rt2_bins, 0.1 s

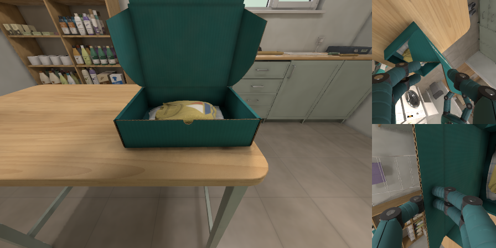R 584 -13 336, 75 1 -66, -66 -1 -75, 1, tips 0 -13 146, 12 5 144, -12 5 145. L 592 213 347, 12 -57 -81, 73 -51 47, 42, tips 0 30 145, 12 -29 147, -12 -29 147. Base. Head 0 34. Camera 194 0 219, 83 0 -56, 0 -100 0

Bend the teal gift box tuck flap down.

0 127 128 130 130 124 129 255 128 133 125 128 125 126 128 124 126 128 128 128 128 128 128 170 128 128 128 128 128 128 128 128 128 128 128 128 128 128
